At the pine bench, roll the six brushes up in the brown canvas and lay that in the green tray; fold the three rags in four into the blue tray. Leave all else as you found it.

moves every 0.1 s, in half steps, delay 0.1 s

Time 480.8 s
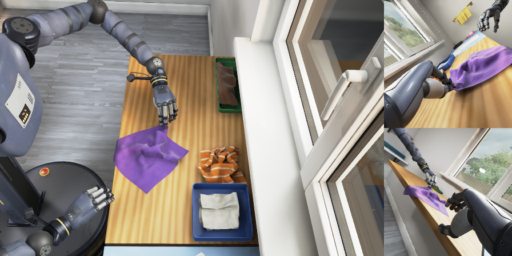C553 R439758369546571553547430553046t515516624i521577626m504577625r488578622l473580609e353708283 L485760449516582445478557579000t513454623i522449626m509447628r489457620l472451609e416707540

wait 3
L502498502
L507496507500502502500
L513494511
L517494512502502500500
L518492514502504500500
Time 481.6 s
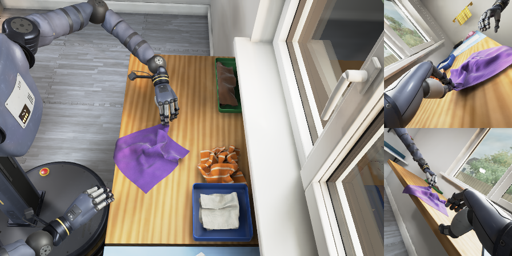C553 R439758369546571553547430553046t515516624i521577626m504577625r488578622l473580609e353708283 L486759451515582445478557579000t513454623i522449626m509447628r489457620l472451609e416707540

L518492516502504502500
L518494516502502502500
L518492514502502500500
L518492514502502500500
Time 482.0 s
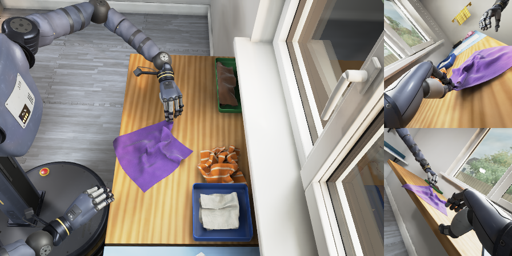C553 R439758369546571553547430553046t515516624i521577626m504577625r488578622l473580609e353708283 L490758454513583446479556581000t513454623i522449626m509447628r489457620l472451609e419705538

L518492514502502502500
L513494511
L511496509502502500500
hold
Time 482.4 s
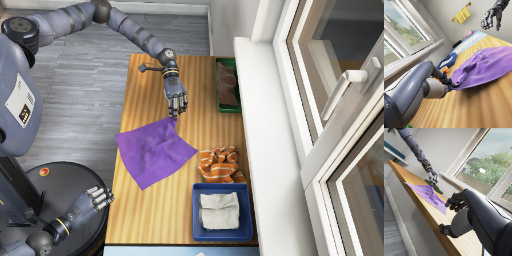C553 R439758369546571553547430553046t515516624i521577626m504577625r488578622l473580609e353708283 L494756457512584447480555581000t513454623i522449626m509447628r489457620l472451609e420704537

hold
hold
R497500510
R495502525500502500500
